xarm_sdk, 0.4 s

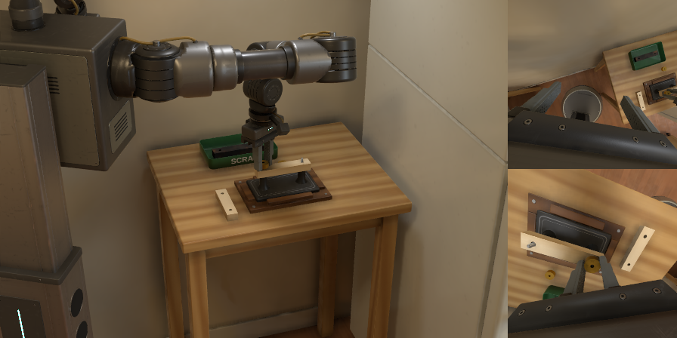R 387 -405 897, 0 0 -100, -88 48 0, 27. L 336 19 1171, 34 0 -94, 1 -100 0, 110. Base. Camera -1361 -798 1930, 84 20 -51, 23 -97 -1
right.set_servo_cartesian([386.9, -404.9, 896.9, -179.9, 0.1, -118.9])
right.set_gripper_position(208)
left.set_servo_cartesian([336.1, 19.3, 1171.0, 179.9, -20.1, 0.5])
left.set_gripper_position(850)
base.move(0.0, 0.0, 0.0)

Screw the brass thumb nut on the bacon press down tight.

right.set_servo_cartesian([386.5, -405.9, 895.7, -179.9, 0.1, -119.5])
right.set_gripper_position(324)
left.set_servo_cartesian([336.3, 19.2, 1171.0, 179.9, -20.1, 0.5])
base.move(-0.1, 0.0, 0.0)
